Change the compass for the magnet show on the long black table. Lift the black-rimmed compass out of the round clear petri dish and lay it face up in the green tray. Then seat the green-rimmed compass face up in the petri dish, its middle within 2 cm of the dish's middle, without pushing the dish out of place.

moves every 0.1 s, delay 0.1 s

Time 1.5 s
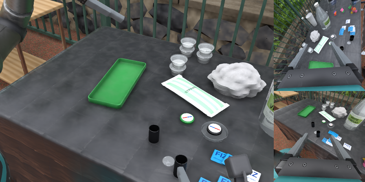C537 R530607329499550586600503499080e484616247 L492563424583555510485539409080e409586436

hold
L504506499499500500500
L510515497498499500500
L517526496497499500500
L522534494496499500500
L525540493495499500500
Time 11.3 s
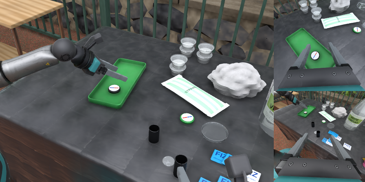C537 R530607329499550586600503499080e484616247 L488638456569562537547500412066e382617414

L543497472500512499500
L543499471500512499500
L542500471500513499500
L542502471500514499500
L541506473500514499500
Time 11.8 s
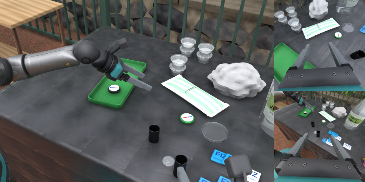C537 R530607329499550586600503499080e484616247 L511636440577561520526500403066e397614423

L540510473500512500500
L539515474500510500500
L537518475500509499500
L533520477500508499500
L526518481500507499500
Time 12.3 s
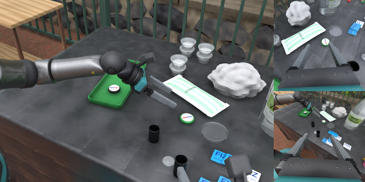C537 R530607329499550586600503499080e484616247 L531643426579561505506500400066e415616424

L520515487500505499500
L512510492500503499500
hold
L501501499500501500500
hold
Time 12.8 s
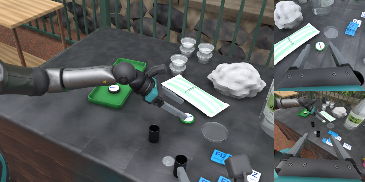C537 R530607329499550586600503499080e484616247 L539649421580560500499500400066e423621420

hold
L505504500
L510508500
L512511499
L511512499
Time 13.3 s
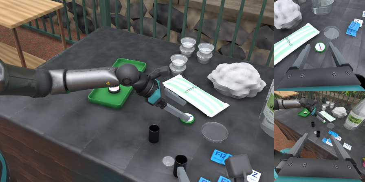C537 R530607329499550586600503499080e484616247 L542651421580560499499500400066e425621419

L507511500
L503510500
L501508500
L500505500
hold
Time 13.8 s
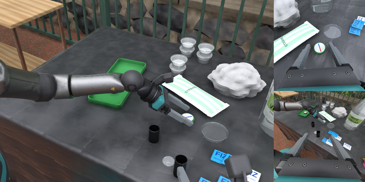C537 R530607329499550586600503499080e484616247 L544656420580560499499500400066e428623417

L500501500
L500500500500500500492
L500500500
L500500500
L500501500500500500492
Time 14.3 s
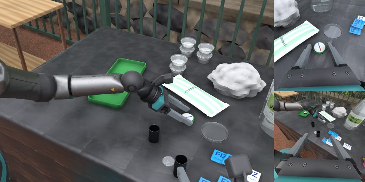C537 R530607329499550586600503499080e484616247 L544657420580560499499500400058e428624417

hold
L500500500500500500492
hold
hold
hold
L500500500500500500493
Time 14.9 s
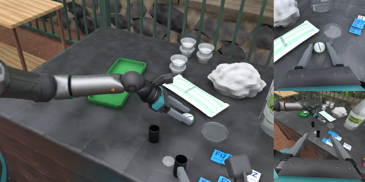C537 R530607329499550586600503499080e484616247 L544657420580560499499500400047e428624417

L500500500500500500504
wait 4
L501494499500500500492
L503487498
L506479496
L511476493
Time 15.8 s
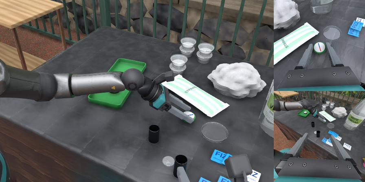C537 R530607329499550586600503499080e484616247 L545653420580560499499500400047e429623417

L520481485500501499500
L528490477499502499500
L530499475500502499500
L528503478
L522505483500501499500
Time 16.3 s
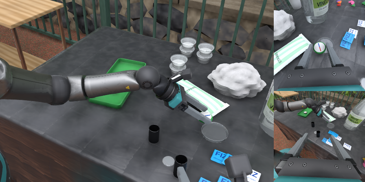C537 R530607329499550586600503499080e484616247 L557647410581559497496500400047e440623413

L516504487
L508502493
hold
hold
L500507500
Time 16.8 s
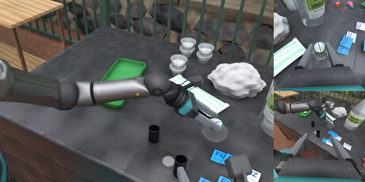C537 R530607329499550586600503499080e484616247 L563648405581558497496500400047e447624408

L501514500
L501517499
L500514500
L499509500
L499506500
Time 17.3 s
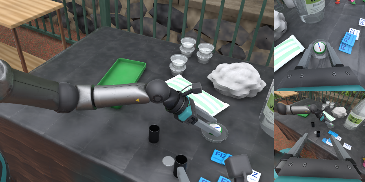C537 R530607329499550586600503499080e484616247 L563655405581559497496500400047e446625406

hold
hold
L500501500
L500501500500500500510
L500501500500500500506
hold
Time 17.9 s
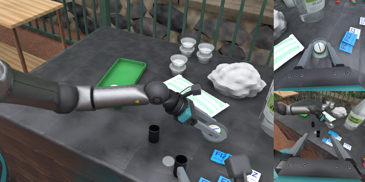C537 R530607329499550586600503499080e484616247 L563655405581558497496500400053e446625406

hold
L500500500
L500495500
L500489500
L500479500
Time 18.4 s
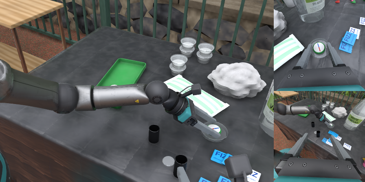C537 R530607329499550586600503499080e484616247 L563654405581558497496500400053e446625406

L497473500
L489470500
L481470500500501500527
L476472501
L475475501
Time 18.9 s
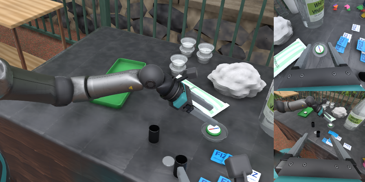C537 R530607329499550586600503499080e484616247 L557640405581558496495500400063e443623411

L478481500
L483485500
L491492500
L497498500
hold
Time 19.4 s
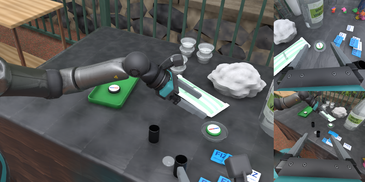C537 R530607329499550586600503499080e484616247 L548632405581558496495500400080e436621417

hold
hold
hold
hold
hold
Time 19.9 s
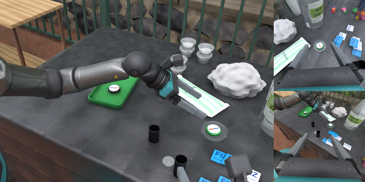C537 R530607329499550586600503499080e484616247 L548632406581558496495500400080e436620417

hold
hold
hold
hold
hold
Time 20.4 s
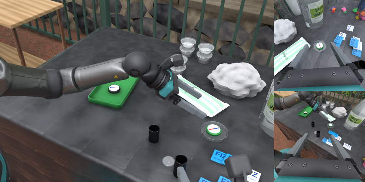C537 R530607329499550586600503499080e484616247 L548632406581558496495500400080e436620417

done
